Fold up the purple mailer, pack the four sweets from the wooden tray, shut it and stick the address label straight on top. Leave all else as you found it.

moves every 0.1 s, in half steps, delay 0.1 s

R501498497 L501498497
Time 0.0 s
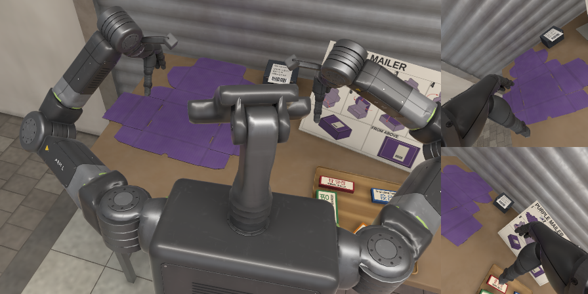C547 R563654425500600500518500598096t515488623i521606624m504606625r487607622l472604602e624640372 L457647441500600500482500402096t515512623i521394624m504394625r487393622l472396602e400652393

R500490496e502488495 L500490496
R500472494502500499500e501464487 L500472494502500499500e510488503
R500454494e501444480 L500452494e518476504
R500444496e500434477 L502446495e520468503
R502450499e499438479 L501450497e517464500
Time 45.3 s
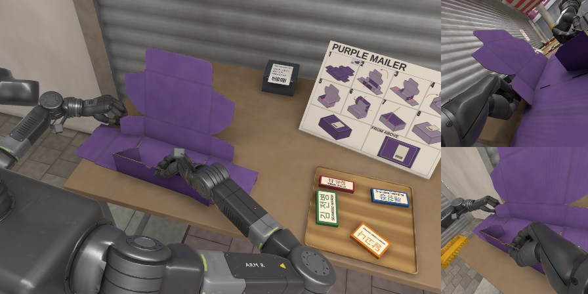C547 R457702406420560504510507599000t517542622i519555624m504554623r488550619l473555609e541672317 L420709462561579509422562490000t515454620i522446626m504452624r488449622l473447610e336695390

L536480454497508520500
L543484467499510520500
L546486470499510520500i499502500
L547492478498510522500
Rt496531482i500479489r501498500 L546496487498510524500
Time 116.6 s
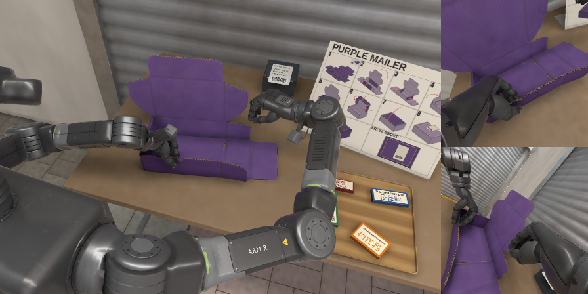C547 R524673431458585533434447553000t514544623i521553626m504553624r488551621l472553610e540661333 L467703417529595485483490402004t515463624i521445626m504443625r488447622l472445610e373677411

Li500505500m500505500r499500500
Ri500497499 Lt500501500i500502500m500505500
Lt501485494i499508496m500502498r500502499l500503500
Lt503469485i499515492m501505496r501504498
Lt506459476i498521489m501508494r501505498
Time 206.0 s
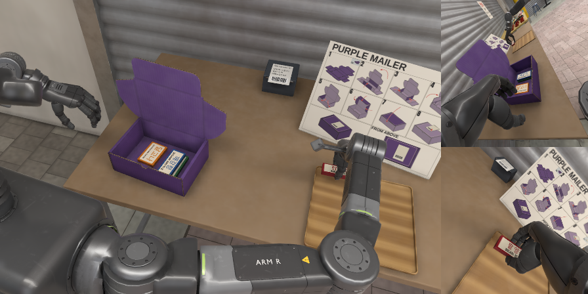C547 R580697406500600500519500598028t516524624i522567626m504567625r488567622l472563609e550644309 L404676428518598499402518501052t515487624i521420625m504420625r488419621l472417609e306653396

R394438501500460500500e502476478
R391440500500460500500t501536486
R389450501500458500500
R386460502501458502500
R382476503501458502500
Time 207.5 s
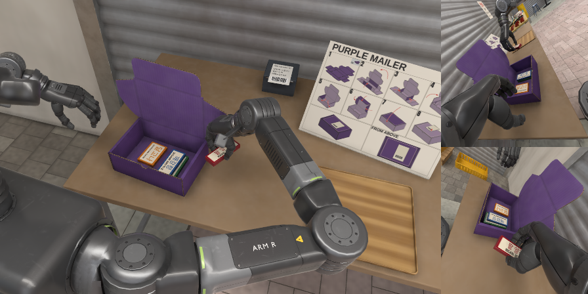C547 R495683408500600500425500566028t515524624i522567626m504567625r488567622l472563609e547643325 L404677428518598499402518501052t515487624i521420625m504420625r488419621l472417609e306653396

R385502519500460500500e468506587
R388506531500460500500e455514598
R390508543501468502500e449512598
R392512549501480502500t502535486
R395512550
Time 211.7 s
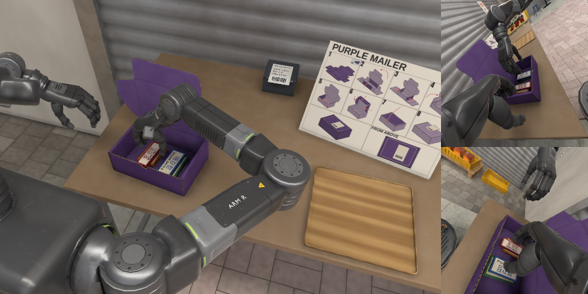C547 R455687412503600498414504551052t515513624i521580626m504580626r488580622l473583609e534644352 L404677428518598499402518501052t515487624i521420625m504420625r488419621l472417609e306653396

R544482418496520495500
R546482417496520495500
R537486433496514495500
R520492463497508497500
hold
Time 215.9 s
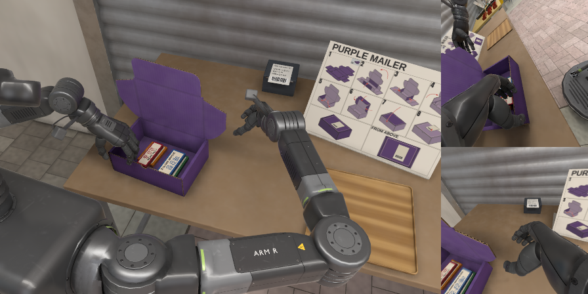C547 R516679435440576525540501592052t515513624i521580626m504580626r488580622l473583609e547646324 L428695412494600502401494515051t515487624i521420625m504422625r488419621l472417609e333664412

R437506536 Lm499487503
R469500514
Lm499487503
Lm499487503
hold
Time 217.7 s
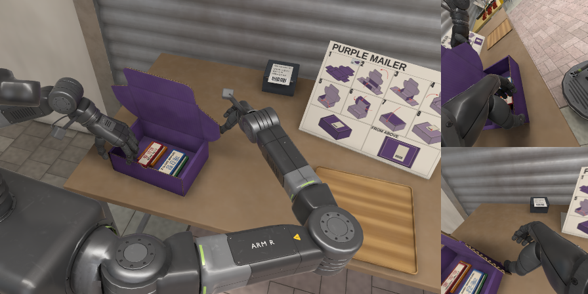C547 R501680430440576527541500591049t515516624i521580626m504580626r488580622l473583609e548646321 L428695412494600502401494515052t515487624i521420625m504421625r488419621l472417609e333664412

R450502474506500517500 Lm498483503
R453500488508500521500t501495500i500500499
R453498500508500522500t503494500e498512501
R454498509511500524500i500499500m500499500l500499500
R455496517511500524500t504495500 Lm499483503
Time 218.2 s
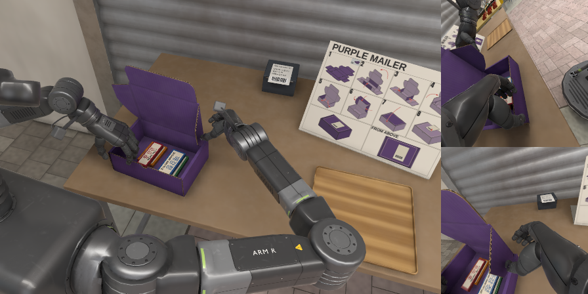C547 R490680427429563532541500591051t513514624i521580625m504580626r488580622l473583609e548649319 L428695412494600502401494515052t515487624i521420625m504420625r488419621l472417609e333664412

R462494523511500524500t503499501m500498500r500499500l500499500 Lm499482503
R466494530508500522500t502505501i500498500l500499500
R472494534508500522500t502513499i500495499m500498499r500496500l500496500
R477492541509500518500t502524495i500489498m500494498
R482492543507500514500t503523495i500489498m500493499r500494500l500495500
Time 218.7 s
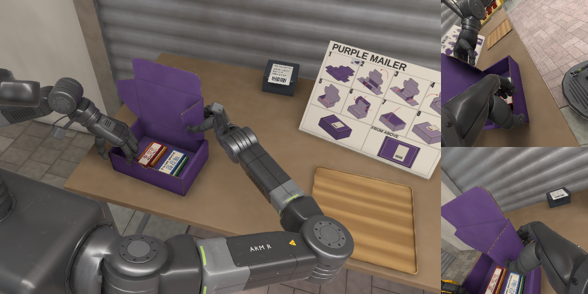C547 R481678434419546535540500592037t514524623i521574625m504576624r488577622l473579609e545655325 L428695412494600502401494514052t515487624i521420625m504420625r488419621l472417609e333664412

R489492538t502512498i500493499m500496500 Lm500482503
R493496528501502504500t501508499i500491499m500494500r500493500l500493500
R498498522t501509498i500492499m500494499r500493500l500493500
R499500520t501504500i500496500m500495500r500493500l500493500
Rm500497500r500494500l500494500
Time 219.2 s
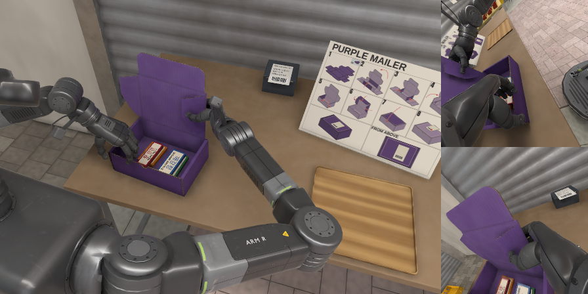C547 R479677441417542537540500591011t515538621i521562623m504567624r488567622l473569609e543657331 L428695413494600502401494514053t515487624i521420625m504419625r488419621l472417609e333664412

R499500503t501502500i500499500m500497500
Ri500499500m500498500
R499500496t500501499
R499500496t501506498i500496499m500499500 Lm499483502
R498500494
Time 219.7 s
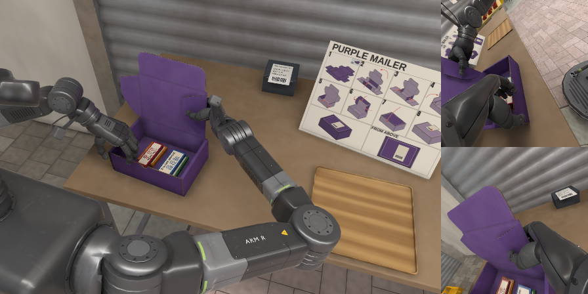C547 R479677441417542537541500591009t516539621i521561624m504564624r488563622l473565609e543658331 L428695413494600502401494514053t515487624i521420625m504419625r488419621l472417609e333664412

R499500496t501508498i500494499m500497500r500497500l500497500
R497500497m500497500
Rt500508498i500493499m500497500r500497500l500497500
Rt501510496i500491497m500497499r500498500l500498500 Lm499484503
Rt501514494i499489496m500496498
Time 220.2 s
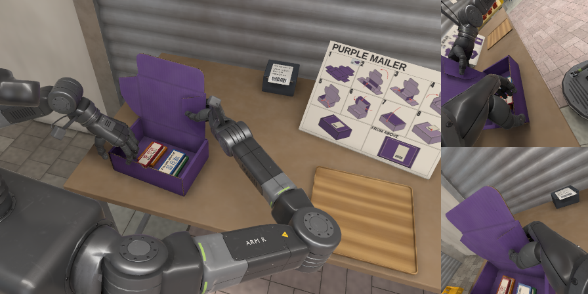C547 R478677441417542537541500591005t516540621i520560624m504560624r488559622l473561609e543658330 L428695413494600502401494514053t515487624i521420625m504419625r488419621l472417609e333664412

Rt502518492i499488495m500496498
Rt502520491i499487495
R503502497t502517492i500488496
R508502488t502517493m500495499r500498500l500498500
R514500480499500498500t501508497i500493498m500498499r500499500l500499500
R519500478497500497500t499500500i499500500m500500499r500500499l500501500
R524500478495500491500r500500499 Lm499488503
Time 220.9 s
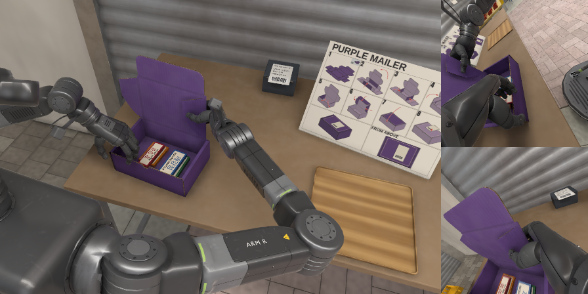C547 R480677437418543537541500591006t516540622i521561624m504561624r488560622l473560609e544657327 L428694413495600502401494515055t515487624i521420625m504414626r488419621l472417609e333664412

R528500479493500486500t500500499i500501500m500501500r500501500l500502500e515466482 Lm500491503
R532496482493500481500t500501499i500500499m500499500r500499500e513464484 Lm500492503
R534494489491500482500t500501499i500500499m500501500r500501500l500501500 Lm500493502
R542496493490500478500t500496500i500505500m500505500r500506500l500506500 Lm500494502
R556494496487500471500t500486502i500513501m500512501r501510499l500510500 Lm500495502
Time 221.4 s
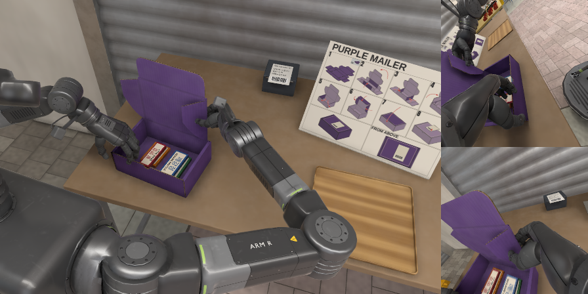C547 R489677434425557533541500591012t515536622i520564624m504564624r488563622l473564610e547650323 L428694413495600502401495515055t515487624i521420625m504414626r488419621l472417609e333664412

R552494498488500473500t500482502i501512501m500510501r500511500l500510500 Lm500496502
R530494500492498484500i501505501m500505501l500508500 Lm500497502
Rt500495501r499503500 Lm500497502
Ri500498500 Lm500498502
Lm500499502
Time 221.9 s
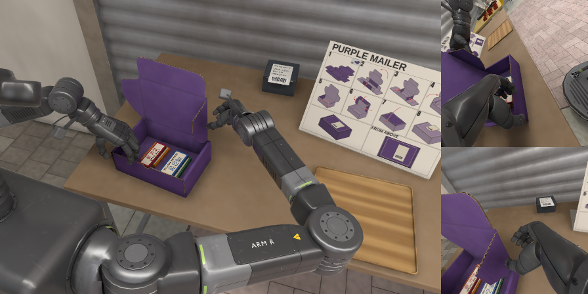C547 R496677433432568529540501592038t515520624i521573625m504573625r487574622l473576610e548646323 L428694412495600502401495515055t515487624i521420625m504415626r488419621l472417609e333664412

Lm500500502
hold
Lm500501502
R496500501 Lm500501502
Lm500502502
hold
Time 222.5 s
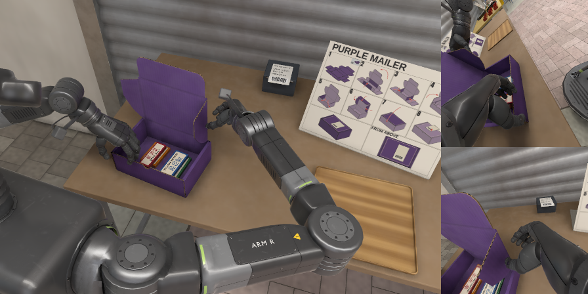C547 R496677433432568529540501592037t515520624i521573625m504573625r487574622l473576610e547646323 L429694412495600502401495515054t515487624i521420625m504417626r488419621l472417609e333664412

R498498501 Lm500503501
hold
R499498498501498497500t500497500i500503500m500503500r500503500l499502500 L491512499m500504501
R505494479503488490500t500493500i500508500m500508500r500507500l499507500 L489486500
R510492458502476482500i500507500 L489458504498498505500m500504501
R515488443502468478500 L485450516493486498500m500504500e489472504
R513490438504466475500 L478462527487474494500m500500499
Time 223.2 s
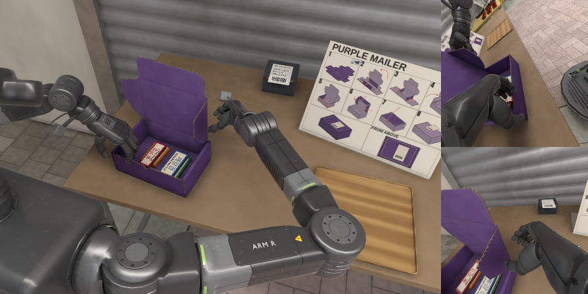C547 R497677428435573523530497595051t515514625i521580625m504580625r487580622l472582610e549644318 L427690413493600500401493514052t515487624i521420625m504421627r488419621l472417609e333661413

R509492437504466475500 L471478536481466490500m500499499
R501496440504466475500 L470482539481464488500
R494498445502466476500 L468482540482464487500
R488502445502466476500 L467482538482464487500
R482504445502464476500 L467484538482464487500
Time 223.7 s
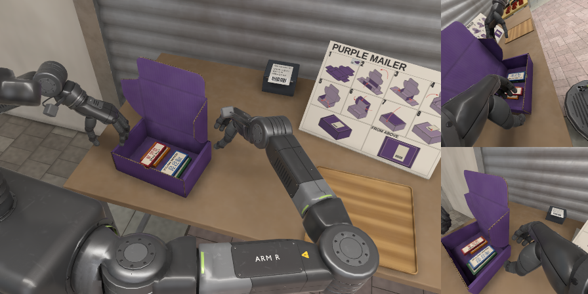C547 R499676413447584508501491600052t515514624i521580625m504581625r487580622l472583610e550642310 L421684422504599485401502485052t515487624i521420625m504420626r488419621l472417609e322660408

R478504446504466475500 L467484538481466488500
R477504449504466475500 L467484538483466489500
R475504450502466476500 L465484537483464489500
R476504451502466478500 L465486537482464487500
R476506451502466478500e500488496 L465488537481464488500
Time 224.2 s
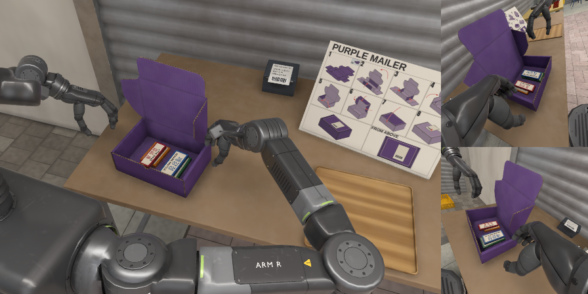C547 R495678400465594497470491595052t515514624i521580625m504581625r487580622l472583610e550641307 L414681431520594474411507456052t515487624i521420625m504420626r488419621l472417609e313658401

R471506455502466476500 L466488536482464487500
R464506460502466476500 L469488537482464487500
R456508474504466475500 L472490540483466489500
R453510488504466475500 L477492543483466489500
R449510502502466478500 L486494543482466487500
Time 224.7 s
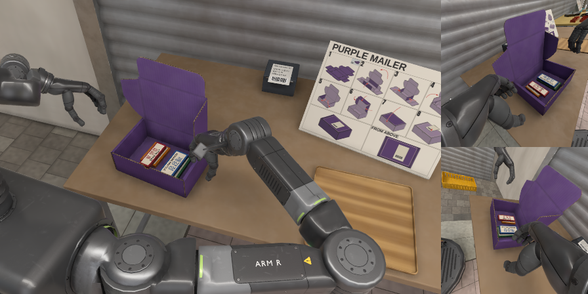C547 R487680391486599493443498582052t515514624i521580625m504581625r487580622l472583610e550640312 L407678440539587469429507430052t515487624i521420625m504420626r488419621l472417609e307656396

R446510509502468478500 L493498543482464487500
R439512514503470480500 L498502541481464488500
R433518514502474482500 L503502544483466489500e504500505
R435546514500484489500 L519502557488474492500
R444570510500494496500 L537502576492482495500
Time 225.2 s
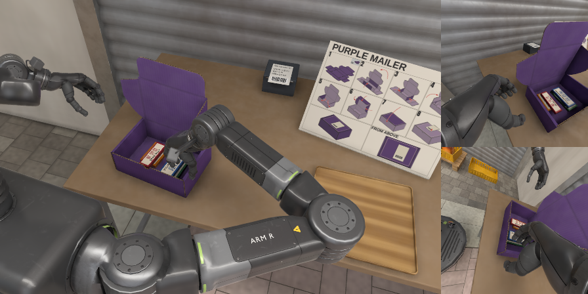C547 R473684394506600493424509565052t515514624i521580625m504581625r487580622l472583610e546641331 L407678452556577470453501412052t515487624i521420625m504420626r488419621l472417609e308657397

R466564506 L553504591
R487540500e495514508 L562504599
R499522498 L568502596
R502518495 L575500581
R502518495m500501501 L590504537
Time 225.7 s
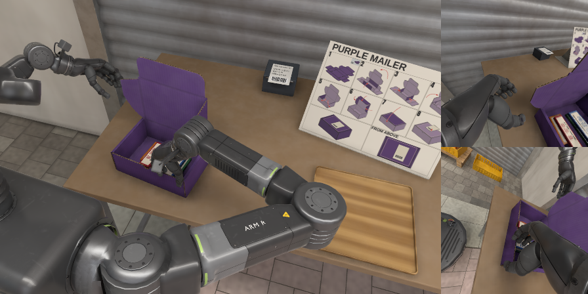C547 R467695396506600495424508564051t515514624i521580625m504579624r487580622l472583610e544645334 L420679475559575471457498410052t515487624i521420625m504420626r488419621l472417609e331661412

Rm500502502 L595508492
Rm500503503 L568506477
Rm500504504 L530500484
Le498494501
Rm500504505
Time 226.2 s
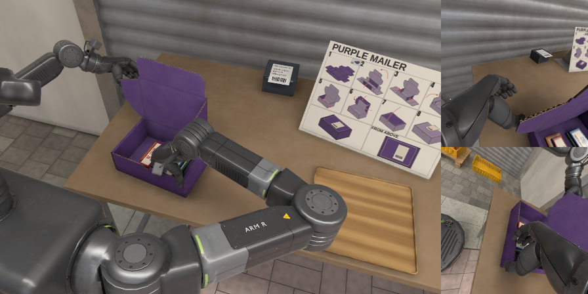C547 R467695396505600496424507564051t515513624i521580625m504578623r487580622l472583610e544646334 L435680475559576471458499409052t515487624i521420625m504420626r488419621l472417609e340662415

Rm500505504
Rm500506504
Rm500507504
hold
Rm500508504 L502498499
hold
Rm500509504 L502498499
hold
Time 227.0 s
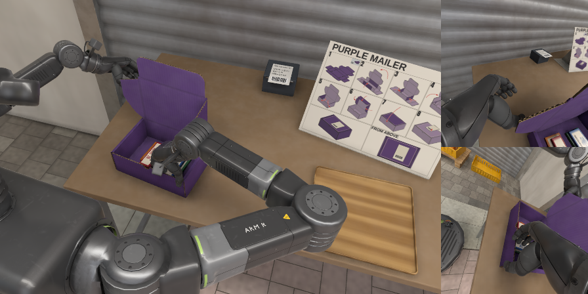C547 R467695396505600496424506564051t515513624i521580625m504578625r487580622l472583610e544646334 L435680475559576471458499409052t515487624i521420625m504420626r488419621l472417609e340662415

Rm499510504
hold
Rm499511504 L494496489
L479494472503500501500
Rm499512504 L469494456
L469496445
L480500441499500496500
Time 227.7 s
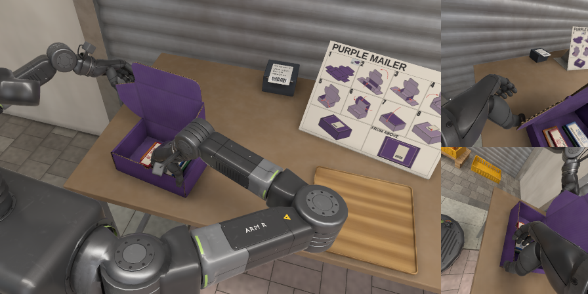C547 R467695396505600496424506564051t515513624i521580625m504579625r487580622l472583610e544645334 L431679468559576473458500409051t515486624i521420625m504420626r488419621l472417609e332662412

Rm500513503 L492502437497500491500
L506502440493500486500
Rm499514503 L517500447491500482500t501504500
L527500458490502480500
Rm498515503 L534500466489502476500t503505501
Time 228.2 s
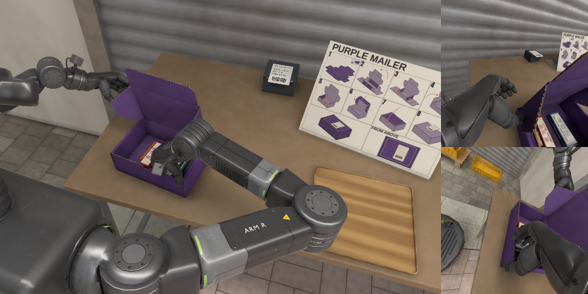C547 R467695395505600496424506564051t515513624i521580625m505578625r487580622l472583610e544645334 L432680455567567469458501409049t513484624i521420625m504420626r488419621l472417609e324666406

L539498473486500475500t504505501i500501500m500501500r500501500l500501500
Rm499515503 L542496480487500477500e514520497
L545494488490500478500t502498500r500502500l500502500
Rm500515503 L543494495490500478500t501491499i500503500m500502499r500501500
L544494503490498480500t502481497i500508499m500504499r500504500l500504500
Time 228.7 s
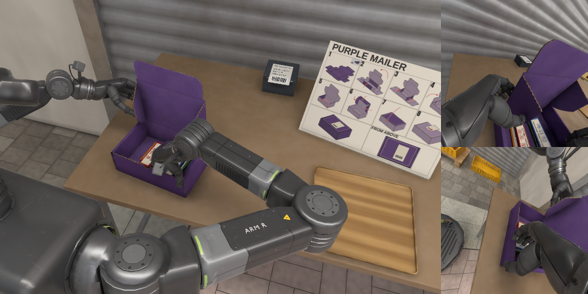C547 R467695396505600496424506564052t515513624i521580625m503580625r487580622l472583610e544645334 L442678450578550463457500410049t514485624i521421625m504421625r488421621l472419609e328672406

L547492510492498484500t503469492i499516497m500509498
Rm500515503 L544492516496500489500t502482496i500510498m500505499r500505500l500505500
L533492513498500494500t501488497i500511498m500507499r500506500l500506500
L520496514t501495500i500509499m500506500r500509500l500509500
L516500513t500503502i500503500m500504500
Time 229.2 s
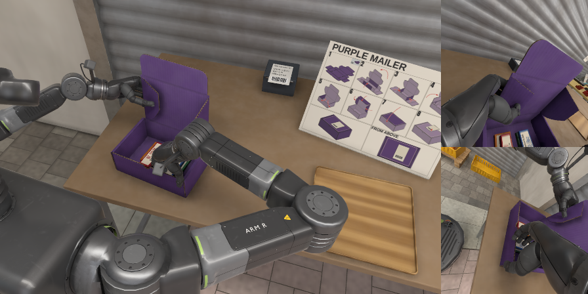C547 R467695396505600496424506565052t515513624i521580625m504580625r487580622l472583610e544645334 L451677453582542462458500409012t515462620i521437623m504432624r488430621l472428609e337675408

L512500508t500503502i500499501
Lt501499500i500499501m500502500r500503500l500503500
L501500497t502491498i500503500m500504500r500504500l500504500
L499500496t502486496i500506499m500505500r500503500
Rm500515504 Lt502487495i500506498
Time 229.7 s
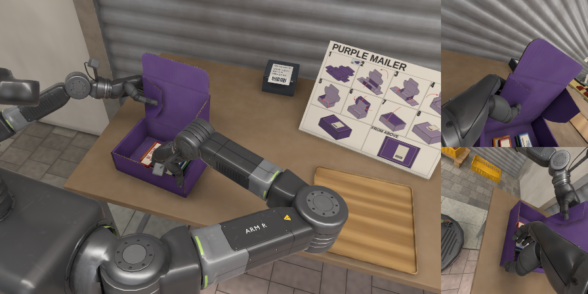C547 R467695396505600497424506565052t515513624i521580625m504581625r487580622l472583610e544645334 L453677453582542462458500409008t516461621i521438624m504437624r488437621l472435609e338675408

Lt501492496
R500500500500500500500 Lt500498500i500504499m500501500r500504500l500503500
R500500500 Lt500500501i500503500
Rm500513502 Li500504500l500503500
Rm500493498 Lt500497499m500501500r500502500l500502500
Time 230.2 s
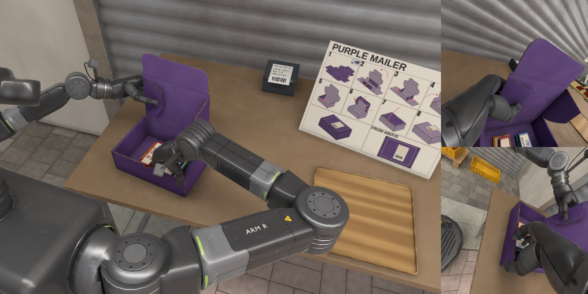C547 R467695396505600497424506565059t515513624i521580625m504595629r487580622l472583610e544646333 L453677454582542462458500409008t516462622i521439624m504439624r488441621l472438609e338675408

Rm500487497 Lt500495498l500502500
Rm500488497 Lt500496499
Lt499501501i500501500m500500501r500501500
Rm500496499 Lt499502501m500499501
L500500496t499502501l500501500
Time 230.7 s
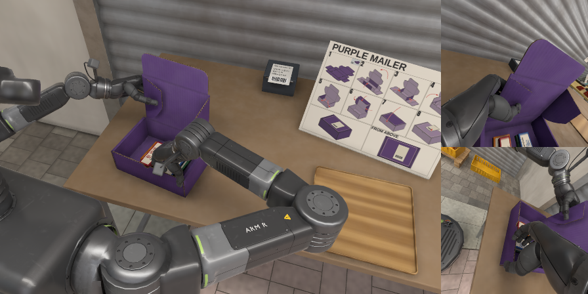C547 R467695396505600496424506565053t515513624i521580625m504582626r487580622l472583610e544645333 L452677454582542462458500409009t516463623i521439625m504439625r488442622l472440609e338675408

R499498498m501497499 L500500494m500501500r500501500
L499500492t500499500i499500500m500501500
L499500492t500502501i500499501m500500501r500499500l500498500
L499500492t500500501i500499500r500501500l500500501
Lt501490497i500504498m500502499r500502499l500501500
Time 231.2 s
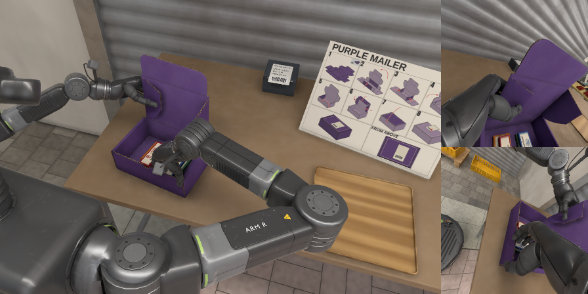C547 R467695396505600496424506565052t515513624i521580625m504580625r487580622l472583610e544645333 L452677452582542462458500409013t515467625i521439625m504439626r487441622l472439609e337675408

Rm500499500 L500498494t502480493i500509497m500505498r500503499
Lm500504498r500504499
Rm500500501 L499498498i499508498r501504499
Lt501487495
Rm500501500 L492498496t501494498i500503499m500501500r500501499
L481498494501500502500t500499500i501500500m500500501r499500500
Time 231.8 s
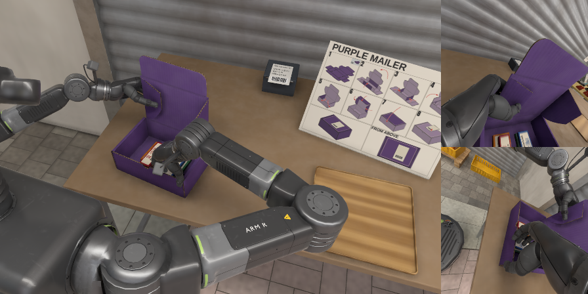C547 R467695396505600496424506565052t515513624i521580625m504580625r487580622l472583610e544645333 L452677452582542462458500409006t515462623i521441625m504441625r488442622l472441609e337675408

L473498495t500501500i501499500m500499500r500499500l500499500
L471498498501500504500t500499500i500501500m500501500r500501500l500501500
L469498503505500509500t500499499i500500499m500500499r500499500l500499500
L466496506508500516500
L466494513510500520500t500505500i500494500m500494500r500493500l500493500
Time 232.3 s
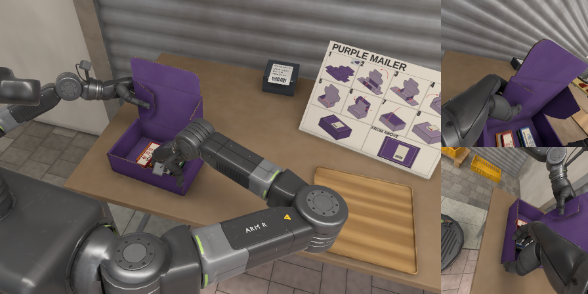C547 R467695396505600496424506565052t515513624i521580625m504580625r487580622l472583610e544645333 L445677452580548463458500409010t515464624i521439624m504440625r487441622l472440609e331673407

L468494518510500520500t500506500m500496500r500496500l500494500
L466494530511500524500t500510500i500491501m500493501r500492500l500491500
L459494539513500529500t500513499i500491500m500491500r500490500l500489500
L466492534511500524500t500513499i500494500
L482494515507500512500t500507500m500496500
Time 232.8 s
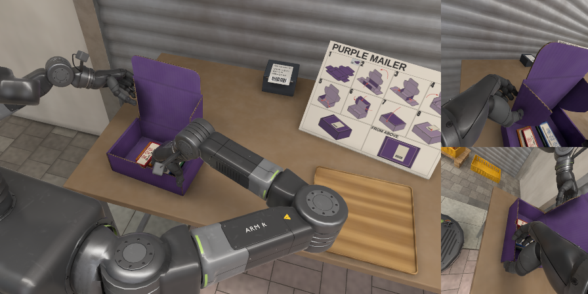C547 R467695396505600496424506565052t515513624i521580625m504580625r487580622l472583610e544645333 L436677460568566469458500409038t515481623i521427625m504428625r487428622l472426609e329665409

L496498501t500500501
Lt500496501
L499498498
hold
R499500498 L492490496501500502500i500499500r500501500
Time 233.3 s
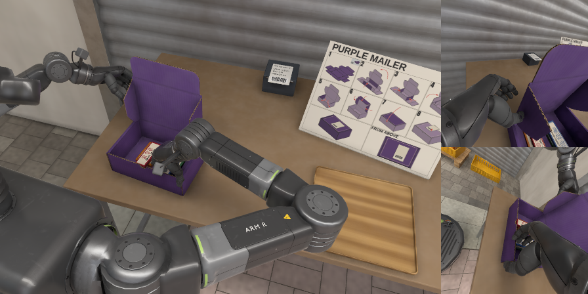C547 R467695396505600496424506565052t515513624i521580625m504580625r487580622l472583610e544645333 L435677460567568469458501409038t515480624i521427625m504427625r487426622l472425609e329665409

R499504496 L466462494503500503500t500495499i499502500m500501500
R499508496 L445432489509498507500t501491499i499504500m500503500
R498508494 L445416489520494514500t500501500i500500501m500499500
R498510494 L464414490527492522500t500504501i500499501m500499500
Rm500501501 L490410497531492525500e506442521
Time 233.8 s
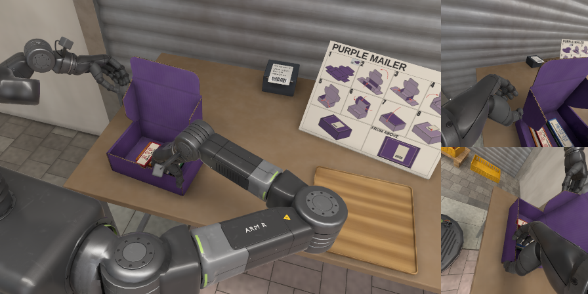C547 R467696396505600497424506565052t515513624i521580625m504579624r487580622l472583610e544646333 L425663459561576480461507408034t515477624i521428626m504428625r487427622l472425609e322657409

L509410501529492527500
L518412502529490527500
R501498497 L523412500531490525500
L531412497531490525500
L540420492531492525500
